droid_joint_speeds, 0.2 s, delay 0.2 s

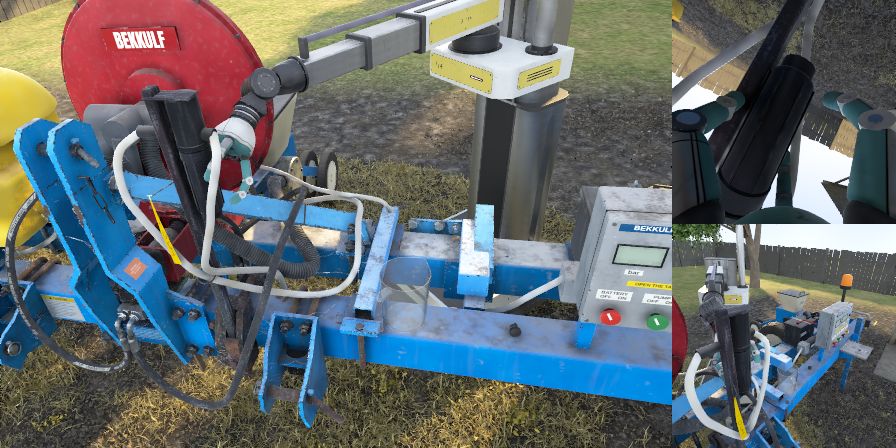R joints -10 168 168 32 -37 -128, 997 242 415, 74 45 -51, -52 85 0, 98, tips 0 -57 147, 49 28 147, -49 28 146. Torso joints 731. Camera 1194 1147 925, -38 -72 -58, -85 52 -9

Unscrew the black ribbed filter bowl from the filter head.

[-0.01, -0.001, -0.001, -0.02, 0.02, 0.08, 0.46, 0.000, 0.033, 0.000, -0.031, -0.016, 0.000, 0.032, -0.017, 0.000, 0.000]
